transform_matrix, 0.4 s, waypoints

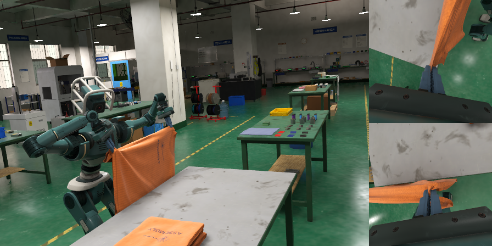R 331 -210 1118, 32 30 -90, 10 -95 -28, 4. L 331 389 1124, 34 -7 -94, -94 -1 -34, 3. Base. Camera 1489 -1554 1512, -47 87 -16, 88 46 -9
right matrix: 0.943 0.101 0.316 0.331 0.001 -0.954 0.300 -0.210 0.331 -0.283 -0.900 1.118; gripper: 0.004
left matrix: -0.020 -0.940 0.341 0.331 -0.997 -0.005 -0.074 0.389 0.072 -0.341 -0.937 1.124; gripper: 0.003
base: 0.000 0.000 0.000

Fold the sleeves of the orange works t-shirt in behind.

right matrix: 0.945 0.098 0.311 0.391 0.000 -0.954 0.300 -0.209 0.326 -0.284 -0.902 1.075; gripper: 0.002
left matrix: -0.018 -0.942 0.335 0.390 -0.998 -0.006 -0.069 0.390 0.066 -0.336 -0.940 1.080; gripper: 0.005
